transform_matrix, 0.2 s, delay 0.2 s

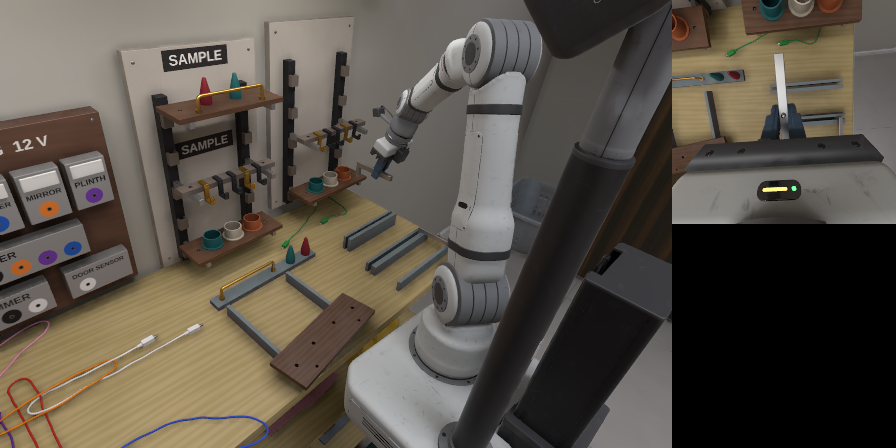R 505 -234 274, 34 2 -94, 7 -100 0, 11. Base. Camera -169 586 793, 59 -59 -55, -67 -74 8
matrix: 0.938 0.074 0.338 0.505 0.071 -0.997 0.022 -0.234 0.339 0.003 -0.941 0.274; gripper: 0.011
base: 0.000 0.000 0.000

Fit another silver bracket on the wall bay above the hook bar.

matrix: 0.937 0.075 0.342 0.568 0.070 -0.997 0.025 -0.212 0.343 0.001 -0.939 0.357; gripper: 0.000
base: 0.000 0.000 -0.001
